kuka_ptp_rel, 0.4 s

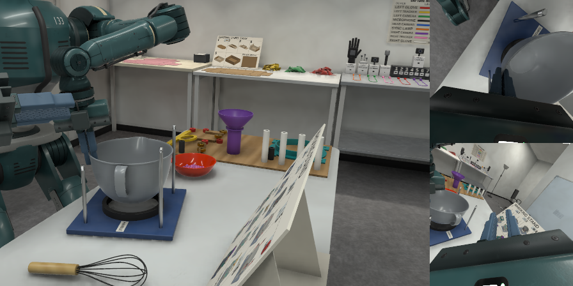R joints 69 57 -69 75 -12 61 -134, 569 -218 307, 24 97 -1, 69 -16 71, 20. L joints 101 3 -105 99 -86 82 54, 378 -41 137, 9 12 -99, 64 76 15, 3. Torso joints 344. Base. Camera 1096 -540 439, -58 76 -29, 79 62 4

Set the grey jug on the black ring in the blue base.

L: PTP_REL {A1 -0.19, A2 0.27, A3 -0.39, A4 0.79, A5 -0.84, A6 -0.67, A7 0.20}
L: GRIP(0.3)
